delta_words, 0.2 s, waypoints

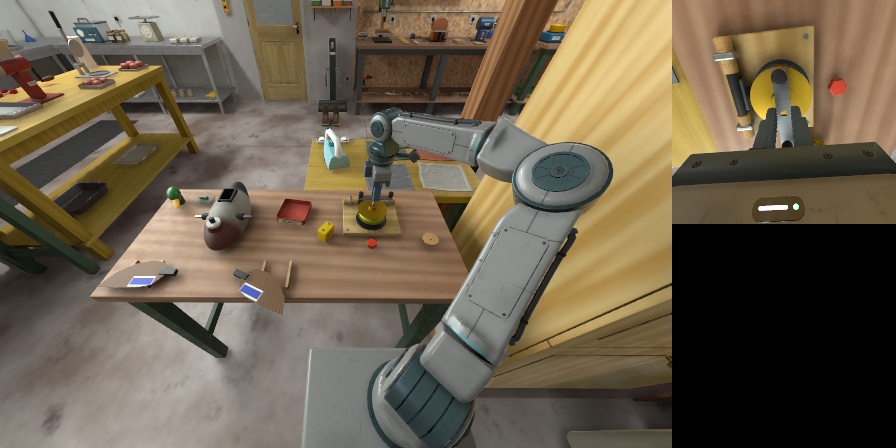R 127 462 560, -1 100 0, -2 0 -100, 17. Camera 601, 0 73 68, 100 0 0

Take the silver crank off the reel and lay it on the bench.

R right 17 up 14 near 31 tipaway 0 close 17
